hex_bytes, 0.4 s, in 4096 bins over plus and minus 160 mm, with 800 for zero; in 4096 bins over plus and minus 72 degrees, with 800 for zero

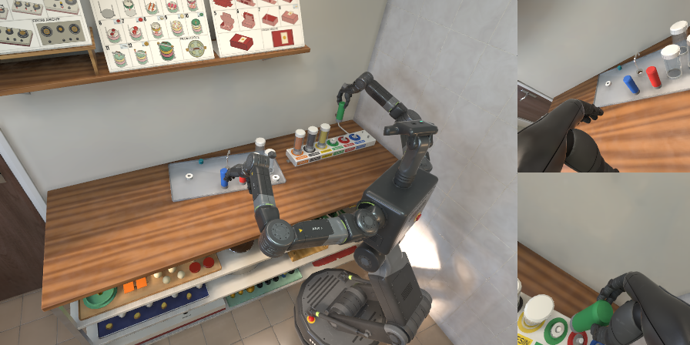R 525 923 1613, 0 100 0, -36 0 93, 32, tips 15 22 124, 24 69 125, 6 69 125, -10 43 56, -22 41 51. L -33 955 964, 0 100 0, 70 0 -71, 96, tips 15 12 123, 21 -106 124, 4 -106 125, -13 -107 122, -28 -104 102. Base. Camera 2064, 3 68 74, 100 -4 0

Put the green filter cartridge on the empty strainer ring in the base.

8187E4BFC800800800D32800800800800800800800800800800800800800800800800800800800800800000800800800800800800800800800800800800800800800800800800
